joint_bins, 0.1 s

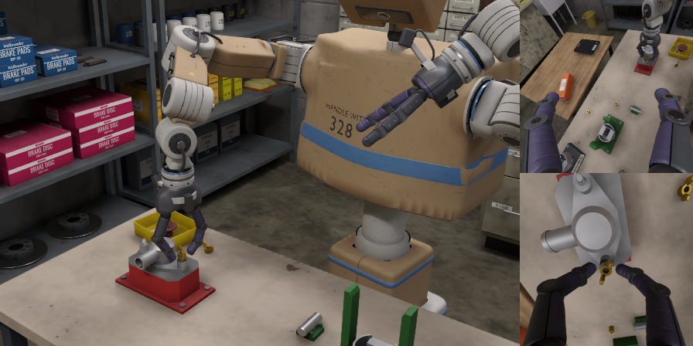R joints 107 9 -113 73 -74 20 -19, 465 -161 903, 0 1 -100, -99 14 0, 26, tips 0 -22 146, 0 20 146. L joints 135 59 -75 130 -70 18 -146, 379 190 1219, 58 -52 -62, -76 -62 -20, 126, tips 0 75 146, 0 -74 147. Torso joints 469. Base. Camera 1113 687 1526, -66 -64 -40, -70 71 1

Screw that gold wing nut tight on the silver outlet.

128 128 128 128 128 128 128 67 128 128 128 128 128 128 128 128 128 128 128 128 128 255 128 128 128 128 128 128 128 128 128 128
